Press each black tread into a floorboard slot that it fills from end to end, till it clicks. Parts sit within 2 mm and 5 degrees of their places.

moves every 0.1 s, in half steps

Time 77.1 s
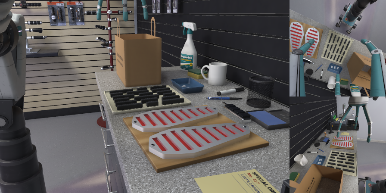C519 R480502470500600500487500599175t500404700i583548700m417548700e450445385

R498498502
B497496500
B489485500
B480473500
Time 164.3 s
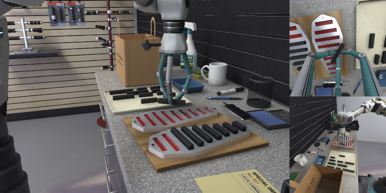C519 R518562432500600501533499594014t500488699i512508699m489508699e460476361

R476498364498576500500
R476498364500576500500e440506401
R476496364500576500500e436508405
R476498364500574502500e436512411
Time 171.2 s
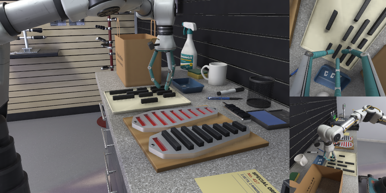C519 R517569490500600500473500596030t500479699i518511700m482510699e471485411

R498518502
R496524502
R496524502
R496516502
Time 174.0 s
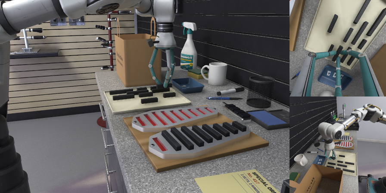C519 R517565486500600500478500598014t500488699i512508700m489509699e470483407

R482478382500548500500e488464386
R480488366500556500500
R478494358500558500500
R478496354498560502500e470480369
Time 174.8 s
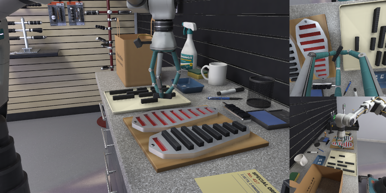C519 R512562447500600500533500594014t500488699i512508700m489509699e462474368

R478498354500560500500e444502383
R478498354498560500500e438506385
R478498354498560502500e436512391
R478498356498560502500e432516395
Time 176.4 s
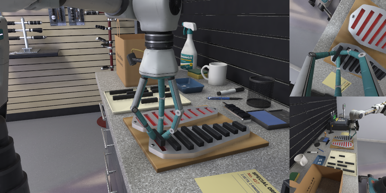C519 R504566382500600500595500531014t500488699i512508700m489509699e433485324

hold
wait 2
R504502500
R508506496
R508508496502502500500
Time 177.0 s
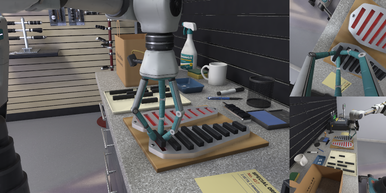C519 R505567382500600500595500531014t500488699i512508700m489509699e434486324

R504510498
R500508500
R498508502500500500500
hold
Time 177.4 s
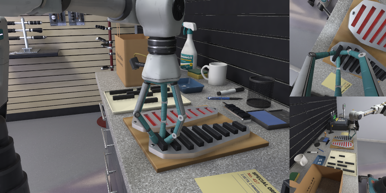C519 R506569382500600501595500530014t500488699i512508700m489509699e434487324

hold
hold
hold
Rt500501500i500499500m499498500
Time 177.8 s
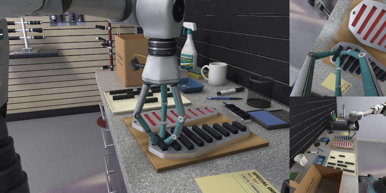C519 R505569382500600501595500531014t500488699i512508700m489509699e434487324

R500496502m500499500
Rt500500499i501500500m500501500
Rt500500499i501500500m499500500
Rt500499500i501501500m498501500
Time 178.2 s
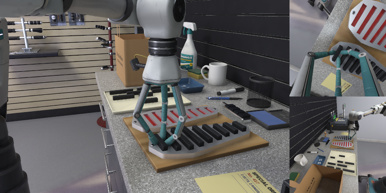C519 R506569382500600501595500531018t500485699i513509700m488510700e434487324

R498492502t500498500i502501500m497501500
R498482502t500495500i505502500m495502500
R498472506t500494500m495501500
R496468516500496500500
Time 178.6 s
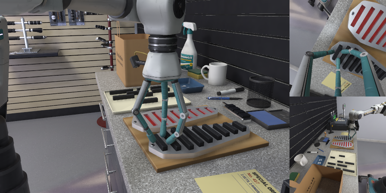C519 R506567382500600501595500531029t500480699i518511700m483512700e434486324

R495472534500488500500m498499500
R493480564500476500500e526478528
R488486594500466500500i500499499e539474543
R486492622500456500500e551470557
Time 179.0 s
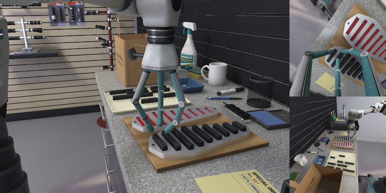C519 R505564392500600501591500542030t500479699i518511700m482511700e437483328

R484494640500450500500e559470569
R483496648500446500500
R481498650500446500500
R481498652500446498500
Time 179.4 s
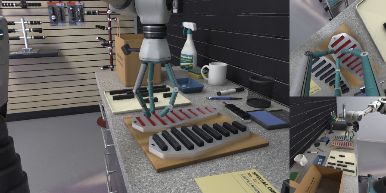C519 R503564414499600500575500566030t500479699i518510699m482511700e447478340

R481498650500446498500e560486591
R481498652502444500500e558484599
R481498652502444500500
R481498652502444500500
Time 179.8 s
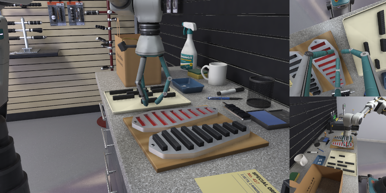C519 R501564437500600500553500585030t500479699i518510699m482511700e457475356

R481498650502446500500
R483498650500446500500e546504617
R483498650500446500500e540504621
R483498652500446498500e534506623
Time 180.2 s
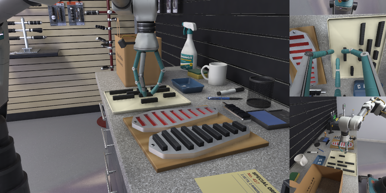C519 R499564457499600500529501596030t500479699i518510699m482511700e464475374

R481498652502444498500e530514623
R481498652502444500500e524516628
R481498648502446500500
R482500640502450500500
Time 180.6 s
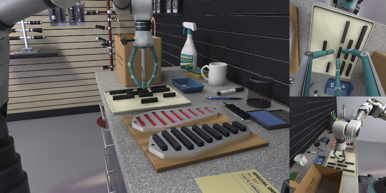C519 R496564483499600500496500600030t500479699i518510699m482511700e468477395

R484504626502454498500
R486508602500462498500
R491516578500472498500
R493520552500482500500
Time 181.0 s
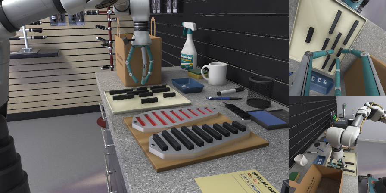C519 R495565498500600500478500597030t500479699i518510699m482511700e469481410

R493522532502490500500e502516528
R496516516502494500500
R496510508
hold
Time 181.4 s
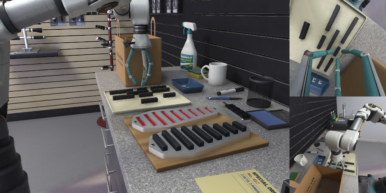C519 R494569502500600500473500596030t500479699i518510699m482511700e469483414

R498502502
hold
hold
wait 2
R498508502
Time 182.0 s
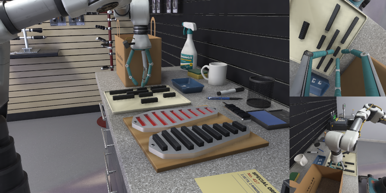C519 R494569502500600500473500596030t500479699i518510699m482511700e469483414

R498518502
R498524502
R498522502
R496516502
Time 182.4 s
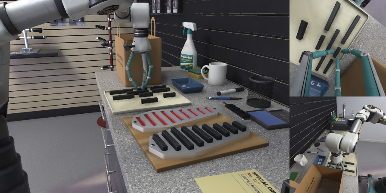C519 R494572502500600500473499596030t500479699i518510699m482511700e470485414

R496510500
hold
hold
hold
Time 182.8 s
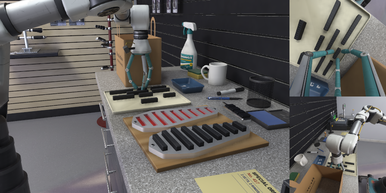C519 R494573502500600500473499596030t500479699i518510699m482511700e470485414

hold
Rt500510500i493496500m507496500
R498498502
hold
Rt500506499i496497500m504497499
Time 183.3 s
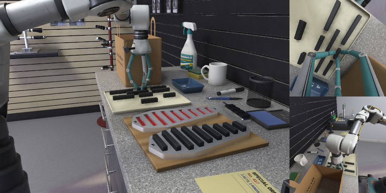C519 R494573502500600500473499596018t500485700i513508700m487509700e470485414

Rt500509499i495496500m505495499
Rt500512498i493494499m507494498
Rt500515497i493493498m508492497
Rt500516495i493491497m508491496
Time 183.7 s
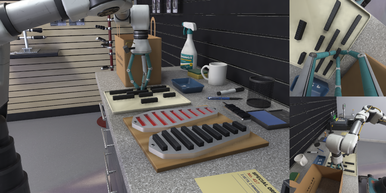C519 R494573502500600500473500596015t500487701i512508701m488509700e470485414

Rt500517493i493490495m509489495
hold
hold
hold
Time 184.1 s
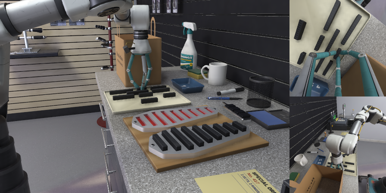C519 R494574502500600500473500596014t500488700i512508700m489509700e470485414

hold
R498480502
R500462500
R506444490498506498500
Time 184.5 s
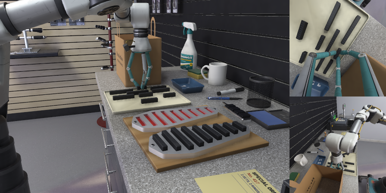C519 R494572502500600500473500596014t500488700i512508700m489509700e470485414

R516440476498516500500e492470484
R537450453500532500500e495470464
R557462429500548500500
R574478405500562500500
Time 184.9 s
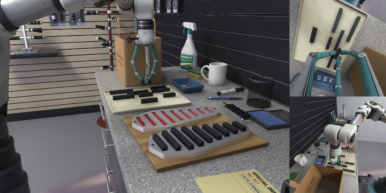C519 R499564496500600500486500599014t500488700i512508700m489509700e469480409

R584488393500570500500
R588494385500576500500e503498432
R590496384498578500500e497498432
R590496384498578500500e495496440
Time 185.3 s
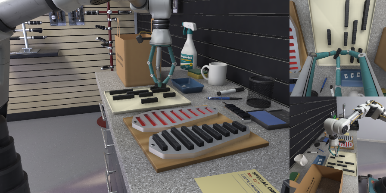C519 R512563479500600500525500597014t500488700i512508700m489509700e469479398

R590498384498578500500
R590498384498578498500
R590498384498578498500
R590498384498578498500e499510464
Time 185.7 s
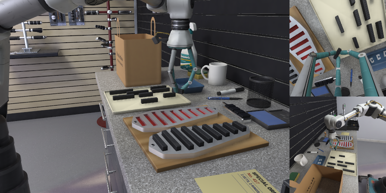C519 R529562458500600500566500575014t500488700i512508700m489509700e469479389

R590498384500576500500e502514474
R584498391500572500500e502512484
R574498403500564500500
R559502421498552498500
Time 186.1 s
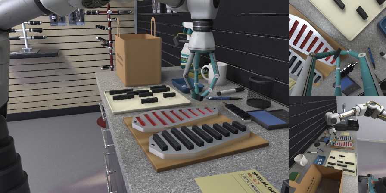C519 R542563441499600500589501545014t500488700i512508700m489509700e469481385

R545506441498540498500
R529514460498526498500
R516518476500516498500
R506516490
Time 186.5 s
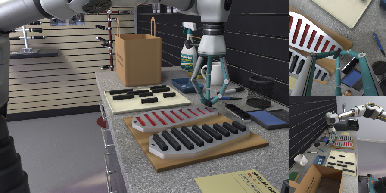C519 R547565435500600500595500532014t500488700i512508700m489509700e470483385

R502512496
hold
R498502502
hold
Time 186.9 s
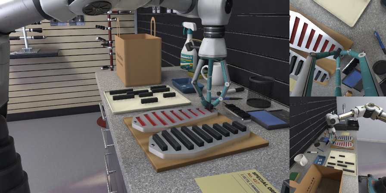C519 R548566434500600500595500530014t500488700i512508700m489509700e470484384

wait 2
R502500498
R506504496
R508508496
R504510498
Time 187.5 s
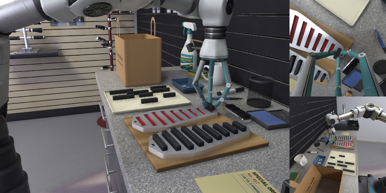C519 R549567434500600500595500530014t500488700i512508700m489509700e470485385

R500510500
R498510502
hold
hold
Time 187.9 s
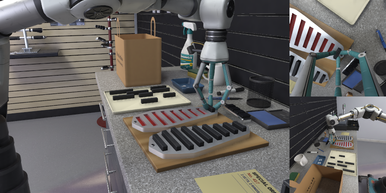C519 R549569433500600500595500530014t500488700i512508700m489509700e471486385

hold
hold
Rt500501500i500499500m500498500
R500496502m500499500
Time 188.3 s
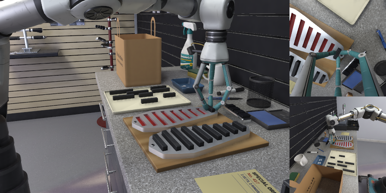C519 R549569434500600500595500530016t500487700i512509700m488509700e471486385

Rt500500499i501500500m499500500
Rt500500499i501500500m499500500
Rt500499500i502501500m499501500
R498492502t500499500i502501500m498501500
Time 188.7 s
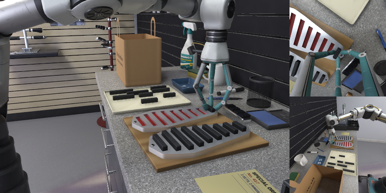C519 R549569434500600500595500530020t500485700i513510700m487510700e471486385

R498482502t500494500i505502500m495502500
R496472504t500492499i505502500m495502500
R492470510498494500500t500494499m496501499
R486474520498484500500t500499499i501500499m498500499
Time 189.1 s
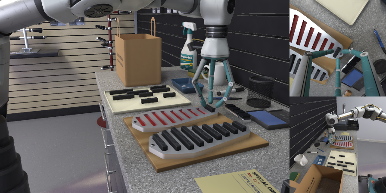C519 R549566434500600500595500531031t500477700i518512700m482512700e470485385

R477480538498468500500t500501500e502494518
R467486555500452500500i500499500m500499500e500494516
R459490569500438500500e504496522
R453494579500428500500e502498522
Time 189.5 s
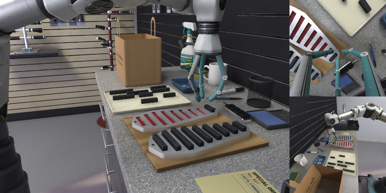C519 R545564441500600500586500550030t500478700i518511700m482511699e470484387

R451496583500424500500e502500524
R447498587500422500500e504502528
R447498587500422500500e505504532
R449498587500422500500
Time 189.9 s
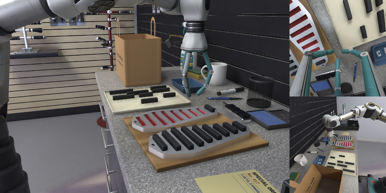C519 R537564455500600500555500584030t500478700i518511700m482511699e470483391

R449496587500422500500
R447498587500422502500
R449498587500424502500e503510544
R449498585500424500500e503510542
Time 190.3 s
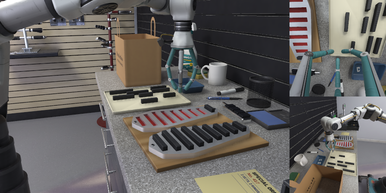C519 R529564469500600500516500599030t500478700i518511700m482511699e471484397

R453500579500428500500e503510544
R455502571500434500500e503514538
R465508557500448500500e505514532
R471514546500460500500e504512526
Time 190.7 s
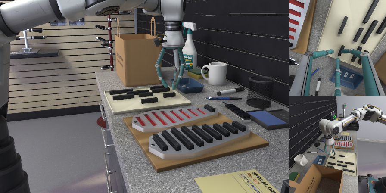C519 R523565479500600499482501598030t500478700i518511700m482511699e471485403

R479520532502474500500
R488522520502484500500
R494518510
R496512504500496500500
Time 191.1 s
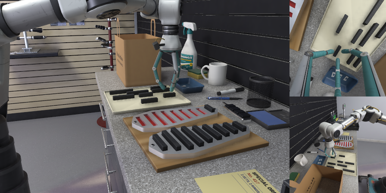C519 R522568482500600500473500596030t500478700i518511700m482511699e472487405

hold
hold
hold
hold
R498508502
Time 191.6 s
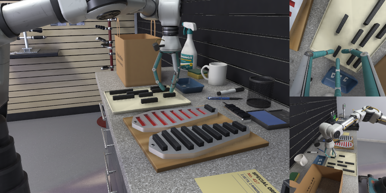C519 R521569482500600500472500596030t500478700i518511700m482511699e472487405

R498518502500502500500
R498524502
R498522502
R496516502
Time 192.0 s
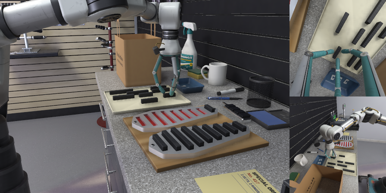C519 R521572482500600500473500596030t500478700i518511700m482511699e472489405

R496510500
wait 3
R498498502
hold
hold
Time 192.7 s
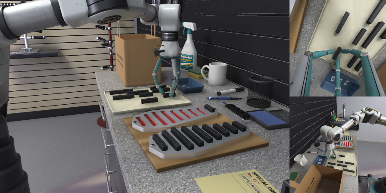C519 R521574482500600500473500596030t500478700i518511700m482511699e472490405

Rt500511500i493496500m507496500
hold
hold
Rt500506499i496497499m504497500
Rt500509498i494495498m505495499
